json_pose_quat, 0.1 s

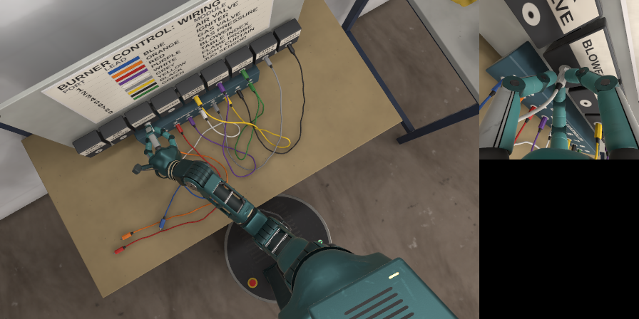R 598 178 171, 94 0 -35, 17 -87 47, 12, tips 0 -13 152, 15 9 153, -12 7 152. Base. Camera 269 63 1281, 11 -6 -99, -51 -86 0
{"arm": {"position": [0.598, 0.178, 0.171], "rotation": [0.148, 0.793, 0.212, 0.551], "gripper": 0.012, "thumb": [0.000, -0.013, 0.152], "index": [0.015, 0.009, 0.153], "middle": [-0.012, 0.007, 0.152]}, "base": [0.000, 0.000, 0.000]}

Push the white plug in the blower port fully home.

{"arm": {"position": [0.592, 0.178, 0.170], "rotation": [0.147, 0.794, 0.211, 0.550], "gripper": 0.014, "thumb": [0.000, -0.014, 0.151], "index": [0.016, 0.009, 0.152], "middle": [-0.013, 0.008, 0.151]}}
